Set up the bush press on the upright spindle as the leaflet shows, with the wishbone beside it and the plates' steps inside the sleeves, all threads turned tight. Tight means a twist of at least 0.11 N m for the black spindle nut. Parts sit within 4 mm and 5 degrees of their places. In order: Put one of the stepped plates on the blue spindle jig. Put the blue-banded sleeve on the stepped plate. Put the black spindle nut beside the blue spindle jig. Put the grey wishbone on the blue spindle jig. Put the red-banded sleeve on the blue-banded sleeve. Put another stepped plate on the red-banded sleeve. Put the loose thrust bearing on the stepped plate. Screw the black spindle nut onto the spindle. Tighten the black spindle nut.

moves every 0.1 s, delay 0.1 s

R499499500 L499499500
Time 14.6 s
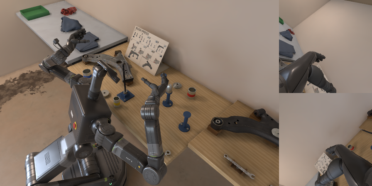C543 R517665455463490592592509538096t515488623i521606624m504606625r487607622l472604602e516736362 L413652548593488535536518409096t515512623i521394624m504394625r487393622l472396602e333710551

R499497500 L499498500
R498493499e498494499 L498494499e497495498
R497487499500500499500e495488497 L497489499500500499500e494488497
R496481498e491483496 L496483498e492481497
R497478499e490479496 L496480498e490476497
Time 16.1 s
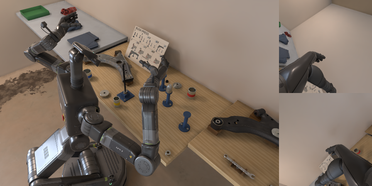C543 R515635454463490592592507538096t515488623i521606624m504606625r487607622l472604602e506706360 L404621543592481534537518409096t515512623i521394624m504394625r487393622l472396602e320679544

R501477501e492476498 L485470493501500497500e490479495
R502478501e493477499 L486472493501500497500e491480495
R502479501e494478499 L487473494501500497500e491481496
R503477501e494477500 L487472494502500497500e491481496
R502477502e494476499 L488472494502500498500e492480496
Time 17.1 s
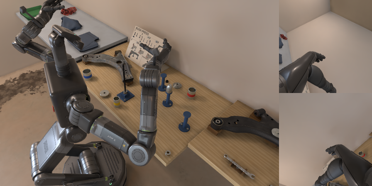C543 R516613454463490592592508538096t515488623i521606624m504606625r487607622l472604602e500683360 L390593537590471533539519410096t515512623i521394624m504394625r487393622l472396602e312659540

R502479501e496478499 L492476496501500498500e495481498
R502480501500500501500e496478499 L493477497e495481498
R503479502e497477500 L494475498500500498500e495479498
R502480502e497478499 L495476498e496480498
R502482502e497480499 L496480498e497483499
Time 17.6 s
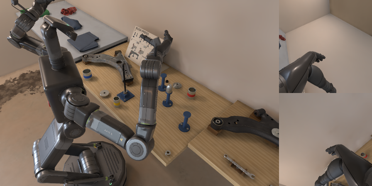C543 R516603455463490592592508538096t515488623i521606624m504606625r487607622l472604602e499673360 L386581535589468533540518410096t515512623i521394624m504394625r487393622l472396602e310649539

R502487501e496484497 L498486499501500500500e498487501
R502491501e496489497 L499490499e498491502
R502497501e497495498
Re499499499 L501499501
hold
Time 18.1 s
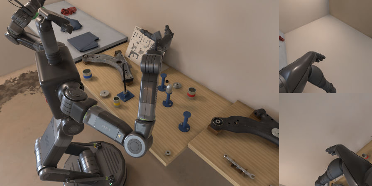C543 R516600455463490592592508538096t515488623i521606624m504606625r487607622l472604602e497668359 L385578535589468533540519410096t515512623i521394624m504394625r487393622l472396602e309645540

hold
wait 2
Rm500497500
Ri498500500m500480498r500487501l500497502
Ri496500500m501453483r500460494l502476507
Ri495500500m502444459r502439468l506444494
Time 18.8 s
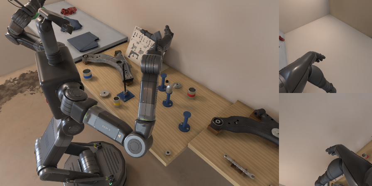C543 R516600455463490592592508538096t515488623i520606624m504593624r487598622l472602604e497668359 L385578535589468533540519410096t515512623i521394624m504394625r487393622l472396602e309645540

Rm502461454r503450451l507439465
Ri498500500m501485468r502476453l504462454
Rr501496474l501491465
Rm500500496r500500491l500501488
Rl501500498 L502499501
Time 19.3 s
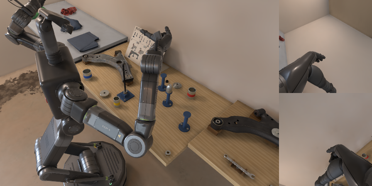C543 R516599455463490592592508538072t515488623i516605624m506544576r490540567l478538563e497668359 L385578535589468533540519410096t515512623i521394624m504394625r487393622l472396602e309645540

Rr500500499l501500498 L507501506499502502500
Rl500501497 L514504513497505506500
L522506521495508510500
L528508527494510513500
L531510531495511515500
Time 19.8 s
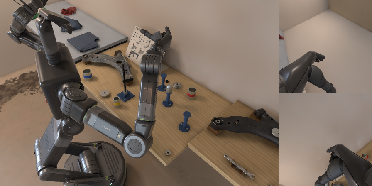C543 R516599455463490592592508538072t515488623i515605624m506544574r490540566l478539560e497668359 L391580540594477527531518407096t515512623i521394624m504394625r487393622l472396602e314645549

Rl501500500 L533511532495511516500
L533513530495510515500
L534516528495510515500
L535520525496511515500e527510526
L536524522497511516500
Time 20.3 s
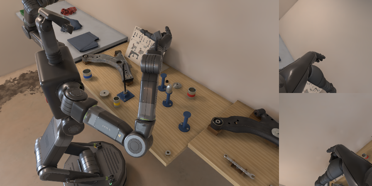C543 R516599455463490592592508538072t515488623i515605624m506544574r490540566l479539560e497668359 L407588554600505509508515402096t515512623i521394624m504394625r487393622l472396602e329649565

L535529519497511516500
L535533516498511516500
L534536514498512515500
L534537512499512515500
L534539510499511515500
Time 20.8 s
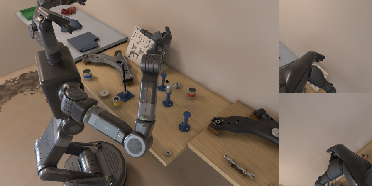C543 R516599455463490592592508538072t515488623i515605624m506544574r490540566l479539560e497668359 L423602560595529490486512402096t515512623i521394624m504394625r487393622l472396602e329652565

L536541509500512516500
L536542507501512515500
L536543506502512515500
L535545505503512515500
L535545504503513514500
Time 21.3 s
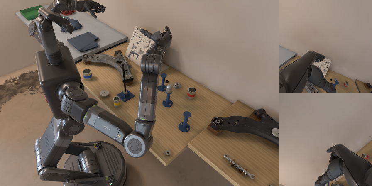C543 R516599455463490592592508538072t515488623i515605624m506544574r490540566l479539560e497668359 L441626564579554471462506408096t515512623i521394624m504394625r487393622l472396602e333650568

L534545503504513513500
L534545503505512513500
L535545503506512513500
L535545503506512512500
L531541502506512510500
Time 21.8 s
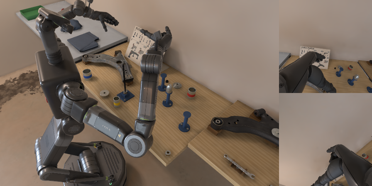C543 R516599455463490592592508538072t515488623i515605624m506544574r490540566l479539560e497668359 L457650565556573461441502419096t515512623i521394624m504394625r487393622l472396602e347650576

L526535502506510508500
R500499499 L520526501505508506500
L514518501504505505500
L508510500502503503500
hold
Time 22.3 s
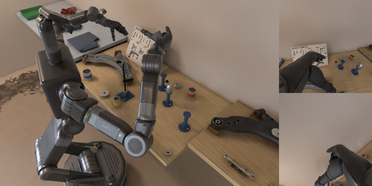C543 R517599455463490592592508538072t515488623i515605624m506544574r490540566l479539560e497668359 L467665566541582460430500429096t515512623i521394624m504394625r487393622l472396602e357653580

hold
hold
hold
hold
L500498499
hold
